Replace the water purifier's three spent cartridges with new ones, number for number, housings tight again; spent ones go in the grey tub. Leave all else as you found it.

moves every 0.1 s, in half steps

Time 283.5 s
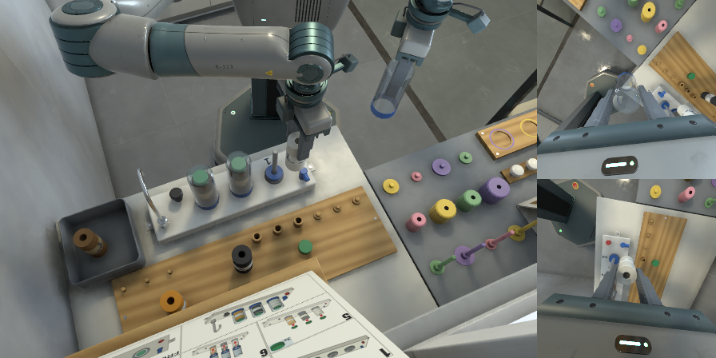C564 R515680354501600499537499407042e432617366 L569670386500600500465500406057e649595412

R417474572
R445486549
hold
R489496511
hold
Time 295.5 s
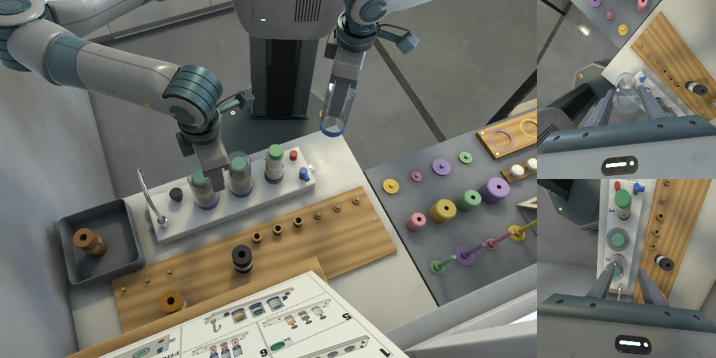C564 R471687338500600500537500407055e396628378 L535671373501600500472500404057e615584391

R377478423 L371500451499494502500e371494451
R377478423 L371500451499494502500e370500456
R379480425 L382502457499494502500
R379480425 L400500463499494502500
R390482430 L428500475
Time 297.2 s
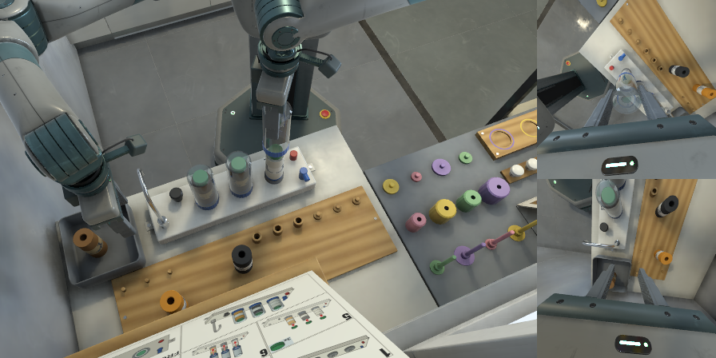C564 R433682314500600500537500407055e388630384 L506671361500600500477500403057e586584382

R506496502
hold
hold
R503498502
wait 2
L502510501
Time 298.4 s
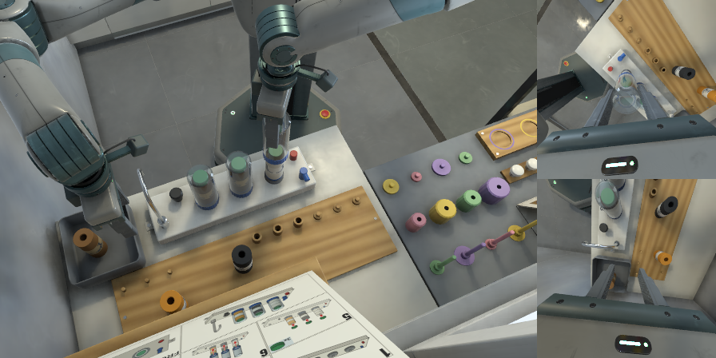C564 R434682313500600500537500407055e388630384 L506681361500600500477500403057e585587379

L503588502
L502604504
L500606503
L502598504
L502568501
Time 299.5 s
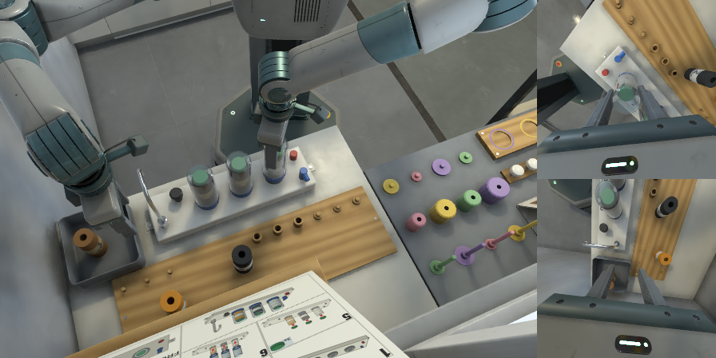C564 R434682313500600500537500407055e388630384 L506704361500600500477500403057e580597371

L503512500
L503518500
L502520501500506500500
L502514501500544500500
L502506501500586500500
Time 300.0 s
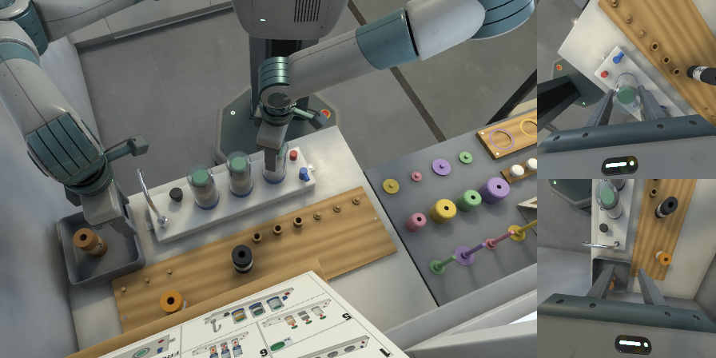C564 R434682314500600500537500407055e388630384 L506707361500600500467500406057e580599370

L502504501500622500500
L502504501500640500500
L502504501500646500500
L500504500500648500500e518552476
Re503494500 L500504500500648500500
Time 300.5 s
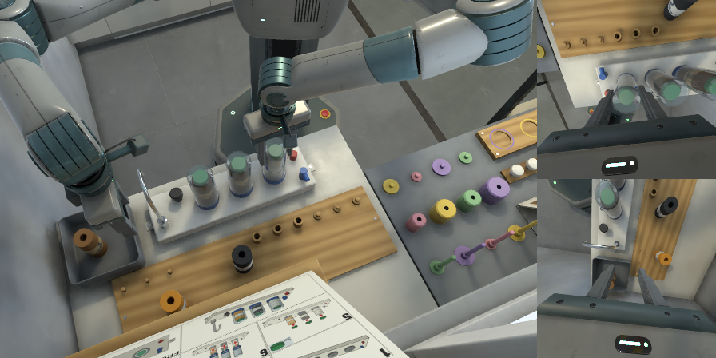C564 R434682314500600500537500407055e388630384 L506707361500600500405500470057e585608366

L500504500500648500500
L500504500500646500500
L500504500500646500500
L500502500500648500500
L500502500500648500500
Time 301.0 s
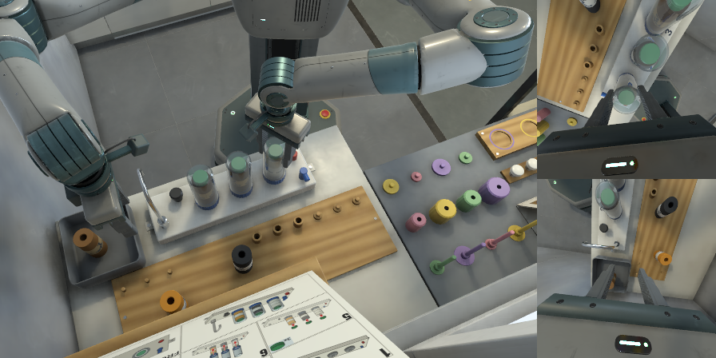C564 R434682314500600500537500407055e388629384 L506707361500600500423500563057e588617362

L500502500500648500500e505542486
L500502500500648500500
L499502502500648500500
L499502502500648500500
L499502502500648500500e500536490
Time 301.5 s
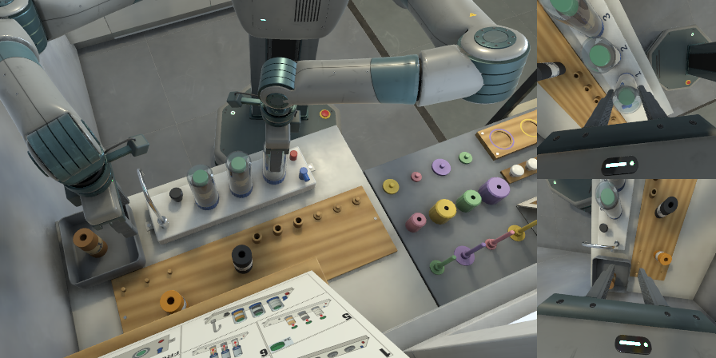C564 R434682313500600500537500407055e388629384 L506708361500600500511500599057e589624360

L499502502500648500500
L499502502500648500500
L499502502500648500500
L499500502500648500500e500532493
L499500502500648500500
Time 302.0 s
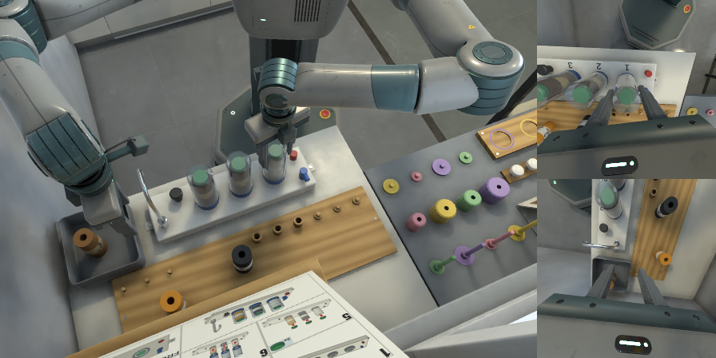C564 R434682313500600500537500407055e388629384 L506708361500600500589500545057e590630359

L499500502500648500500
L499500502500648500500e499526494
L499500502500648500500
L499500502500648500500
L500500503500648500500
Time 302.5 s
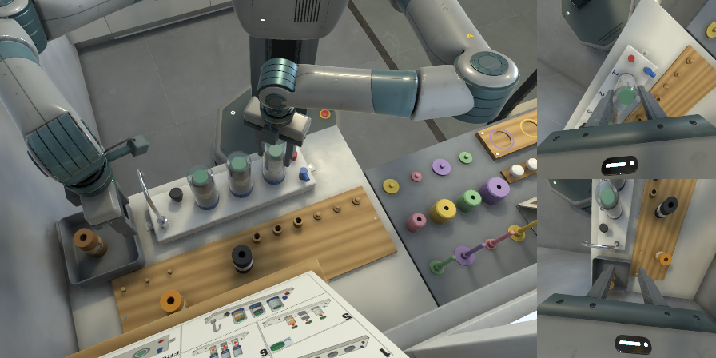C564 R434682314500600500537500407055e388629384 L506708361500600500587500450057e590635358

L500500503499646502500e502522497
L500500503499648502500
L500500503500640500500
L500500503500602500500
L502498501500560500500
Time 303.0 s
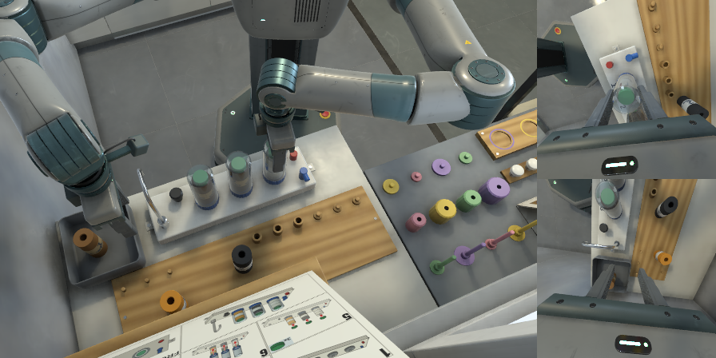C564 R434682313500600500537500407055e388629384 L506708361500600500516500401057e590639357

hold
hold
hold
hold
L502500501500454500510
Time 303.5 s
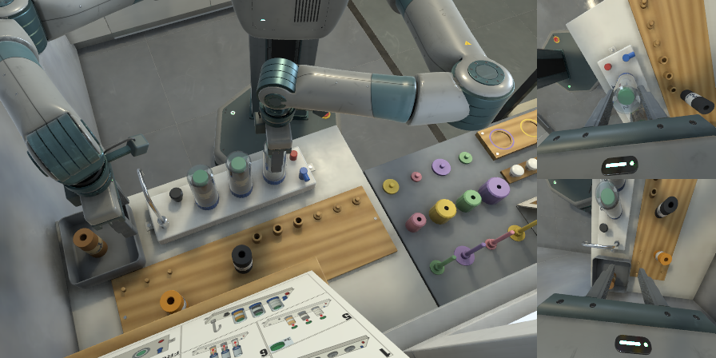C564 R434682314500600500537500407055e388629384 L506708361500600500509500400057e590639357

L502500501500406500500
L502500501500368500500e500482503
L500498503500352500500
L502496501499348502500
L502498504499346502500
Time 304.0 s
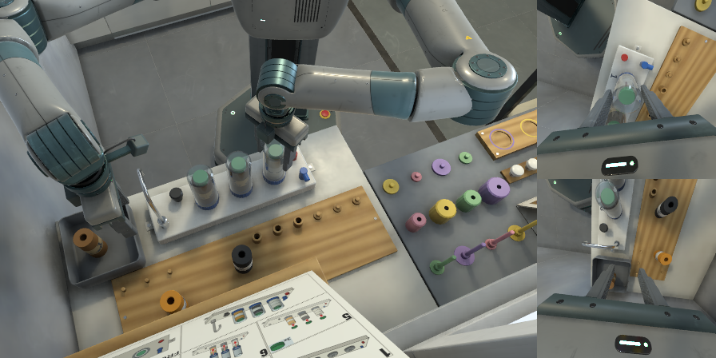C564 R434682314500600500537500407055e388629384 L506708361500600500583500444067e590636357

L503498502500346500500e499476504
L503498502500346500500
L502498501500348500500
L502498501500348500500
L502498501499346502500
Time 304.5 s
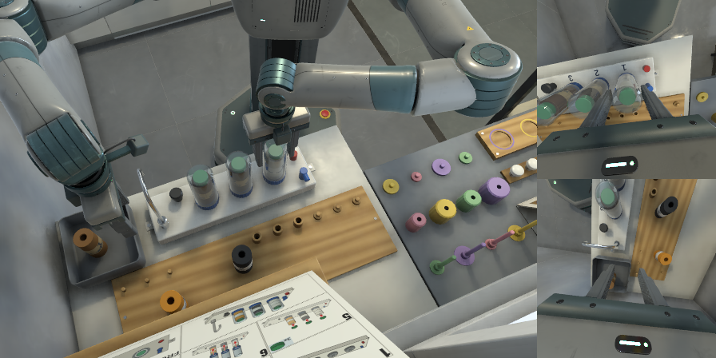C564 R434682313500600500537500407055e388629384 L506708361501600500590500543067e590631358

L503498502499346502500e498474506
L503498502500346500500
L502498504500346500500
L502498504500346500500e497470508
L502498501499346502500
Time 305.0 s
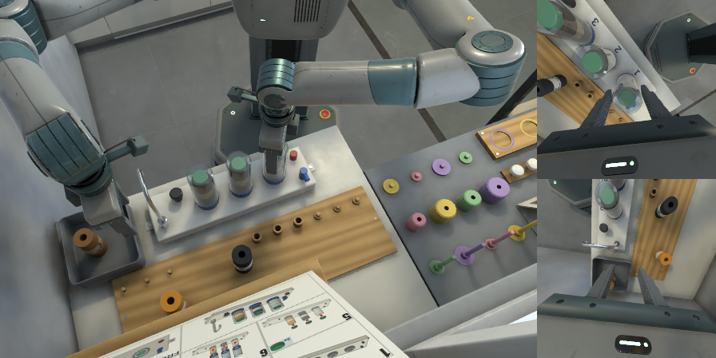C564 R434682313500600500537500407055e388629384 L506708361501600500508500600067e589626360

L502498501499346502500
L502498501499346502500e494464511
L503498502500346500500
L503498502500348500500
L502498501500348500500
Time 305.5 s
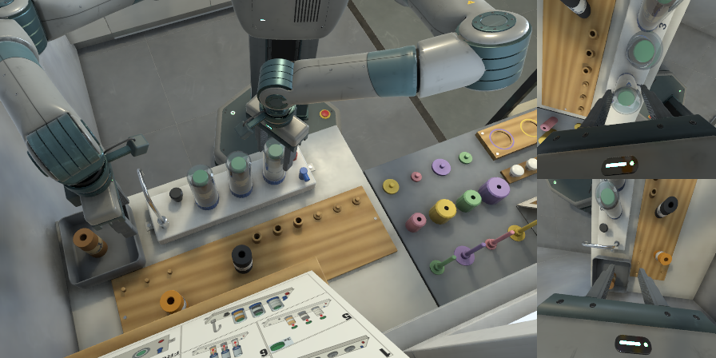C564 R434682313500600500537500407055e388629384 L506708361500600500418500557067e588618362

L502498501500346500500
L502498501499346502500e486460515
L503498502500346500500
L503498502500346500500
L502498504500346500500
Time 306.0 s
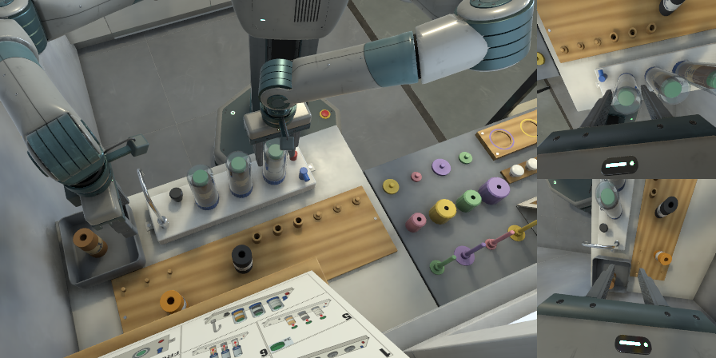C564 R434682314500600500537500407055e388629384 L506708361500600500409500458067e585610365

L502498501500346500500e476452522
L502498501500354500500
L502498501500394500500
L503498502500438500500
L503498502
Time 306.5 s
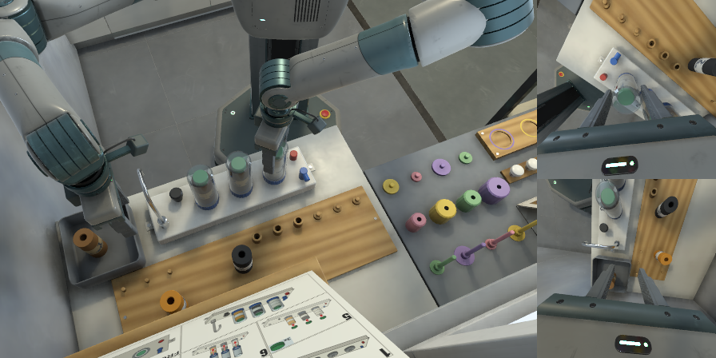C564 R434682314500600500537500407055e388629384 L506708361500600500464500407067e581602369

L503498502500492500479
hold
hold
hold
L502498501500508500500
L502498501500546500500
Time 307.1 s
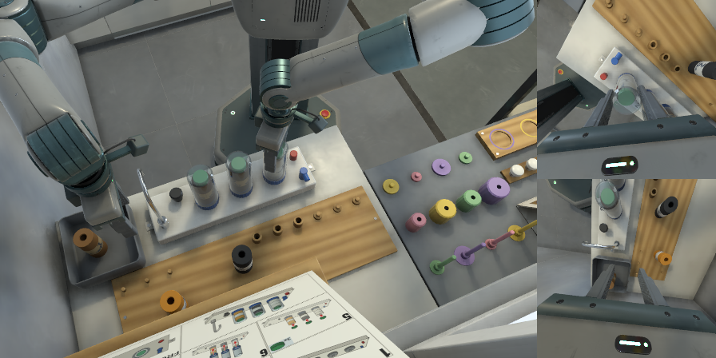C564 R434682313500600500537500407055e388629384 L506708361500600500465500406057e581601369

L502498501500592500500
L502498501500628500500
L502498501500646500500
L502498501500650500500
L500498503500652500500e516548479
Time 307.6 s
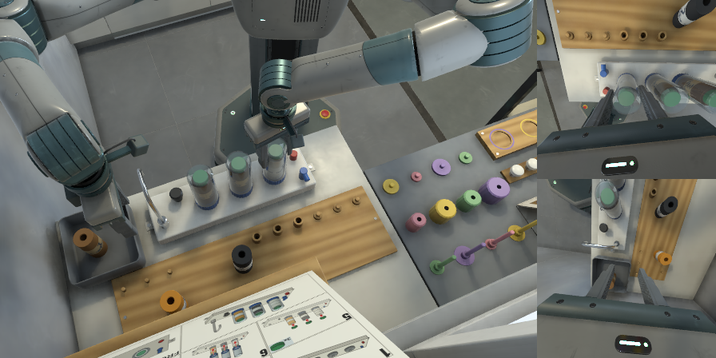C564 R434682313500600500537500407055e388629384 L506708361500600500410500457057e585609365

L502498504500654500500
L503498502500654500500
L503498502500654500500
L503498502500654500500e511544486
L503498502500654500500
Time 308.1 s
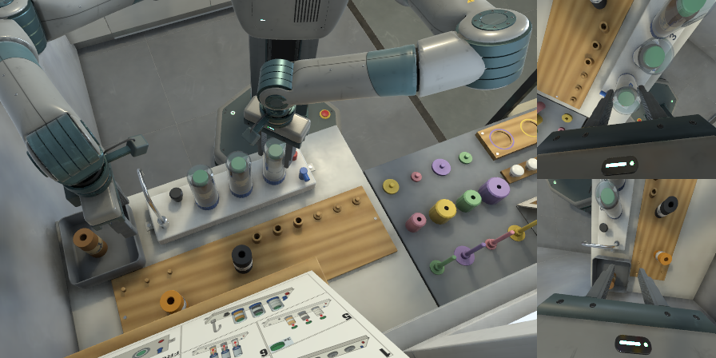C564 R434682313500600500537500407055e388629384 L506708361500600500417500556057e588618362

L503498502500654500500
L503498502500654500500e509538489
L503498502500654500500
L503498502500654500500
L503498502500654500500
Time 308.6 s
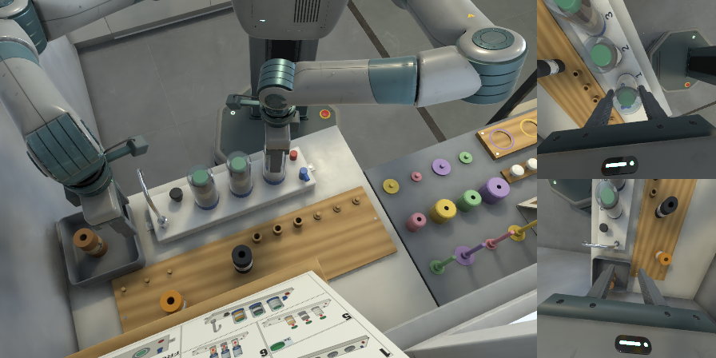C564 R434682313500600500537500407055e388629384 L506708361500600500507500600057e589625360

L503498502500654500500e503530492
L503498502500654500500
L503498502500654500500
L503498500500652500500
L503498500500652500500
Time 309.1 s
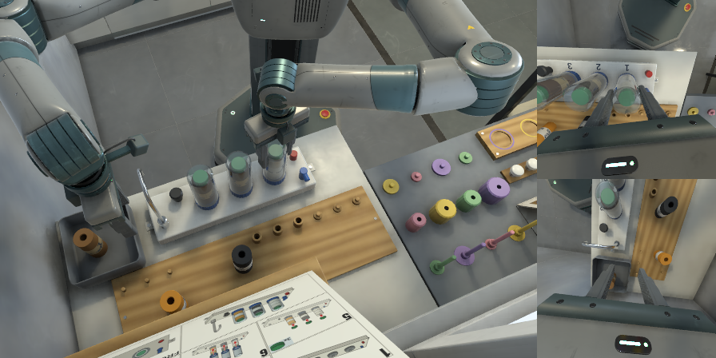C564 R434682313500600500537500407055e388629384 L506709361500600500590500544057e590631358

L503498500500654500500e502530494
L503498500500654500500
L503498500500654500500
L502498501500654500500e498524496
L502498501500654500500
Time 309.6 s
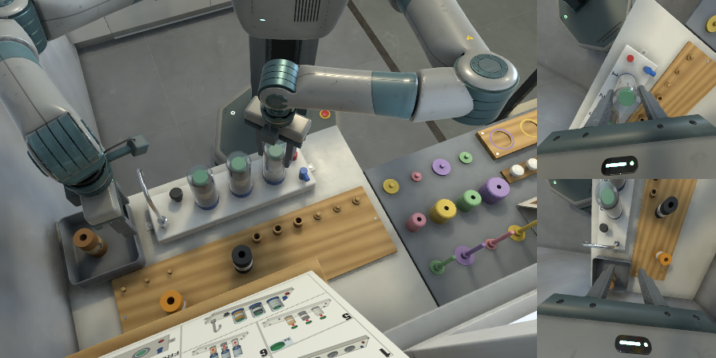C564 R434682314500600500537500407055e388629384 L506709361500600500583500445057e591637357

L502498501500654500500
L502498501500646500500
L502498501500608500500e497514498
hold
hold
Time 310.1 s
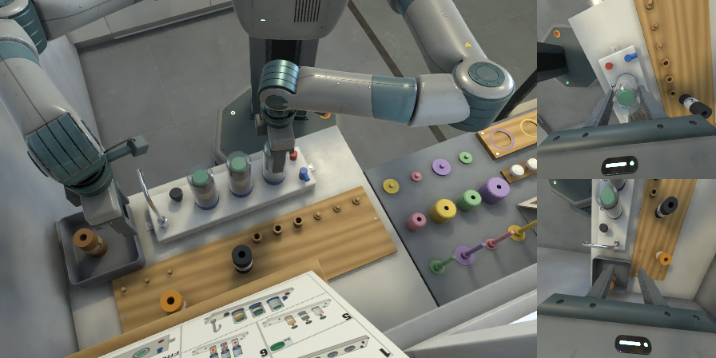C564 R434682313500600500537500407055e388629384 L506709361500600500513500401057e591640357

hold
hold
hold
L502498501500454500510
L502498501500408500500
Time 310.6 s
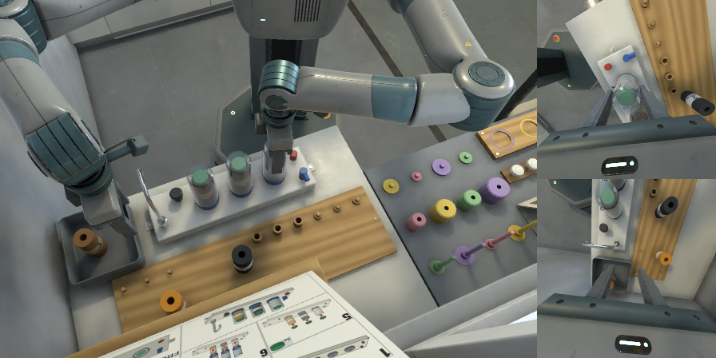C564 R434682313500600500537500407055e388629384 L506709361500600500513500401067e591640357

L502498501500368500500
L503498502500354500500e498480503
L502498504500348500500
L502498504500348500500
L500498503500346500500e498480503
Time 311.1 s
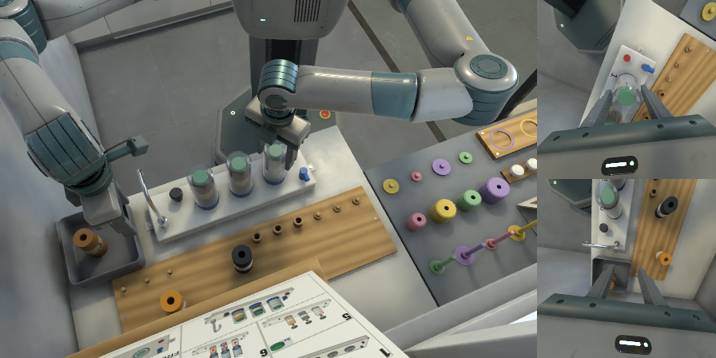C564 R434682314500600500537500407055e388629384 L506709361500600500588500453067e591636357

L502498501500346500500
L502498501500346500500e496474505
L503498502500346500500
L502498501500346500500
L502498501500346500500
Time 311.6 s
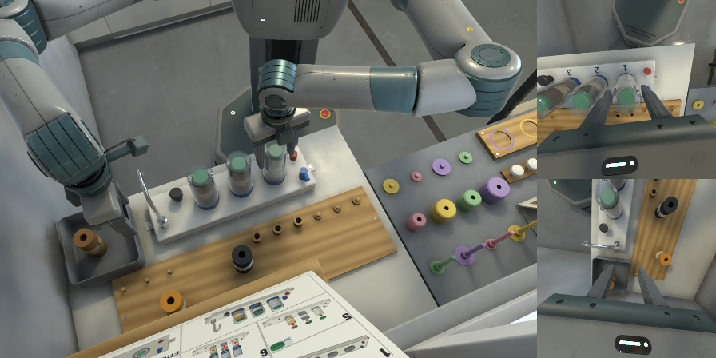C564 R434682313500600500537500407055e388629384 L506709361501600500585500552067e590631358

L502498501500346500500e498474506
L502498501499346502500
L503498502499346502500
L502498504499348502500e494470508
L503498502500348500500
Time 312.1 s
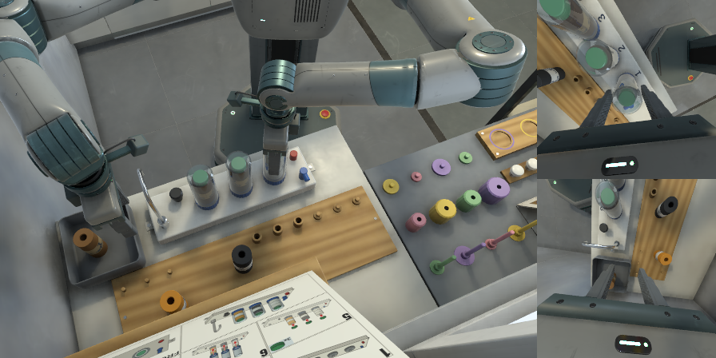C564 R434682313500600500537500407055e388629384 L506709361500600500498500600067e589625360

L500498503500348500500
L502498501500346500500e490466510
L502498501500346500500
L503498502500346500500
L502498501500346500500
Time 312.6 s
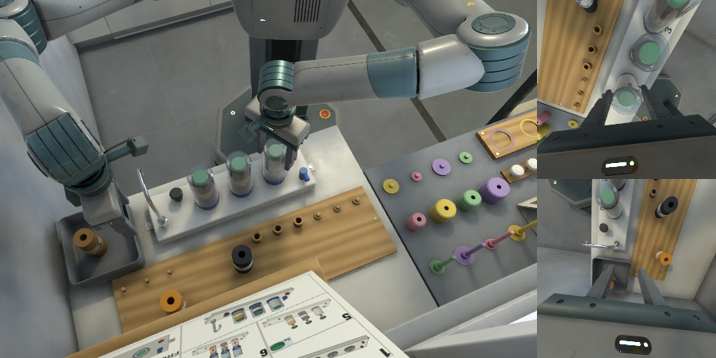C564 R434682313500600500537500407055e388629384 L506709361500600501413500549067e588618362

L502498501500346500500e486460515
L502498501500346500500
L500498503500346500500
L502498504500346500500
L503498502498346499500
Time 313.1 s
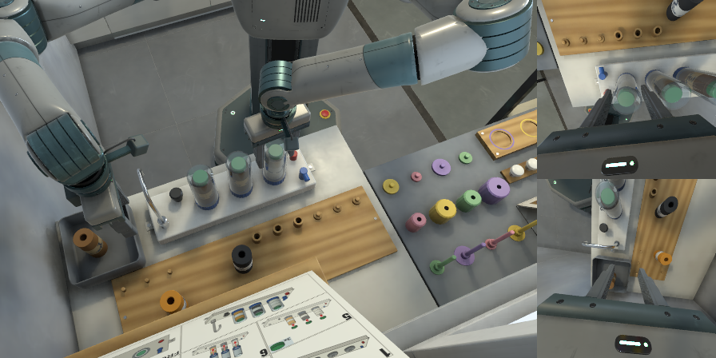C564 R434682313500600500537500407055e388629384 L506709361500600501414500449067e585610365

L503498502498354499500
L502496501500394500500
L502496501500438500500
L502498501
L502498501500492500479
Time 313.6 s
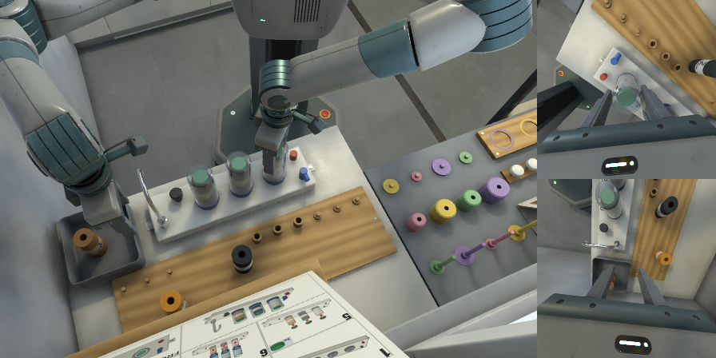C564 R434682314500600500537500407055e388629384 L506709361500600500465500406067e582603368

hold
L502498501
hold
L502498501500508500500
L502498501500546500500
L502498501500592500500
